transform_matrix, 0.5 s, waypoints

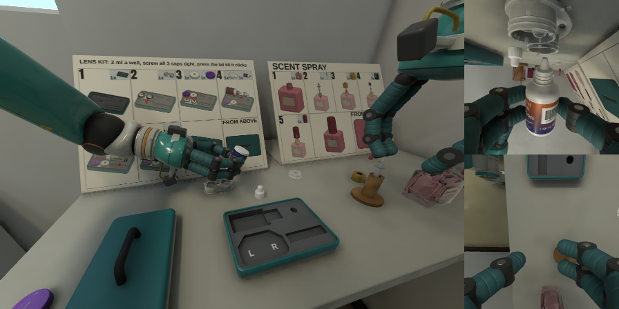R 313 -289 131, -1 0 -100, 100 6 -1, 32, tips 0 -25 145, 12 24 147, -12 24 147. L 467 -95 66, -13 -95 -27, 99 -14 0, 26, tips 0 22 145, 12 -21 146, -12 -21 146. Base. Head -14 26. Camera 194 -23 216, 87 -22 -44, -25 -97 0
right matrix: -0.055 0.998 -0.006 0.313 0.998 0.055 0.001 -0.289 0.002 -0.006 -1.000 0.131; gripper: 0.032; thumb: 0.000 -0.025 0.145; index: 0.012 0.024 0.147; middle: -0.012 0.024 0.147
left matrix: 0.038 0.990 -0.132 0.467 0.272 -0.138 -0.952 -0.095 -0.962 0.000 -0.275 0.066; gripper: 0.026; thumb: 0.000 0.022 0.145; index: 0.012 -0.021 0.146; middle: -0.012 -0.021 0.146
base: 0.000 0.000 0.000
head: -0.249 0.450

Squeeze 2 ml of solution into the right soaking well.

right thumb: 0.000 -0.026 0.146
left gripper: 0.011; thumb: 0.000 0.009 0.141; index: 0.012 -0.010 0.142; middle: -0.012 -0.012 0.143
head: -0.249 0.448
